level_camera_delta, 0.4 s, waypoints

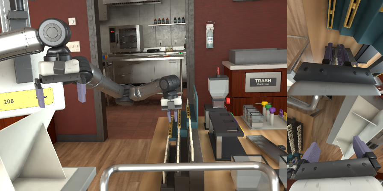R -223 151 760, 0 100 0, -89 0 -46, 94. L 122 388 1361, 6 100 -1, 99 -6 -13, 18. Base. Camera 508, -1 19 98, 100 5 0

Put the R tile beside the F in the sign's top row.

R500499500 L467530390501500507500 B500500500
